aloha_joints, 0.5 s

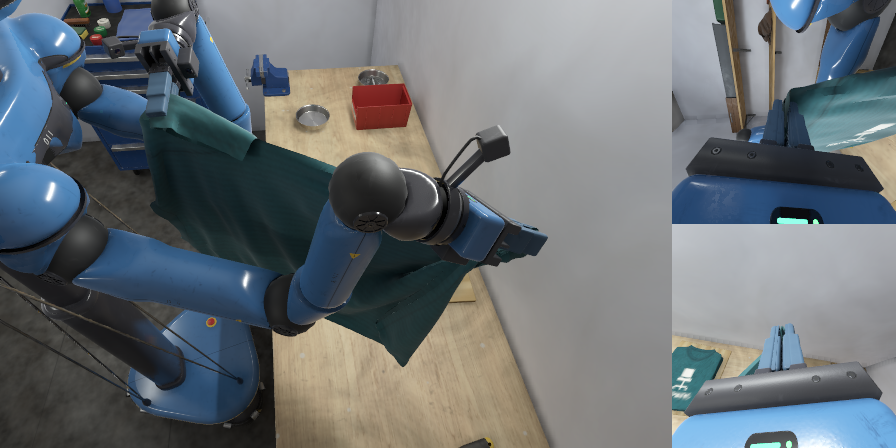R joints 32 75 94 13 -105 149, 660 -517 1620, 86 -28 -42, -8 -90 42, 6. L joints -28 65 130 82 -104 99, 278 -133 1620, -28 -94 -20, 17 16 -97, 8. Torso joints 804. Base. Camera 347 -662 1991, 23 54 -81, 93 -36 3
[-0.491, 1.137, 2.273, 1.435, -1.820, 1.728, 0.09, 0.553, 1.310, 1.645, 0.224, -1.827, 2.609, 0.07, 0.804, 0.000, 0.000, 0.000]

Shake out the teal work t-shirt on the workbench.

[-0.490, 1.137, 2.274, 1.435, -1.819, 1.730, 0.07, 0.549, 1.251, 1.694, 0.212, -1.843, 2.613, 0.06, 0.804, 0.000, 0.000, 0.000]
